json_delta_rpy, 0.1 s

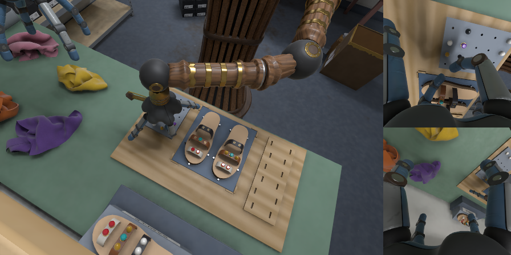R 555 -608 350, 28 1 -96, 47 87 14, 195, tips 0 -110 179, 109 0 179, 0 109 179, -109 0 179. L 641 -281 89, -1 1 -100, -81 -59 0, 21, tips 0 20 163, 139 0 164, 0 -21 163, -146 0 157. Camera 945 -174 743, -42 0 -91, -13 99 6

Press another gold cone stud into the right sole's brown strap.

{"left": {"position": {"x": -1.5, "y": -3.4, "z": -6.2}}}
